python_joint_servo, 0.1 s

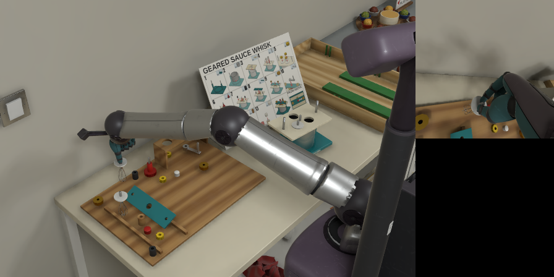R joints -21 69 -3 39 -34 55 71, 784 174 131, 0 0 -100, 82 -57 0, 0, tips 15 38 125, 16 57 125, 7 43 69, -10 40 61, -21 40 55. Torso joints 719. Base. Camera -365 906 1248, 57 -55 -62, -70 -71 -1
arm.servo_j([-0.363, 1.196, -0.044, 0.672, -0.591, 0.966, 1.233])
arm.gripper.move(0.000)
arm.move_thumb(0.015, 0.038, 0.125)
arm.move_index(0.016, 0.057, 0.125)
arm.move_middle(0.007, 0.043, 0.069)
arm.move_ring(-0.010, 0.040, 0.061)
arm.move_little(-0.021, 0.040, 0.055)
torso.move(0.719)
base.move(0.000, 0.000, 0.000)

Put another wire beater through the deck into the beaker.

arm.servo_j([-0.334, 1.065, -0.045, 0.807, -0.584, 0.944, 1.202])
arm.move_thumb(0.016, 0.043, 0.123)
arm.move_index(0.017, 0.053, 0.124)
arm.move_middle(0.007, 0.043, 0.068)
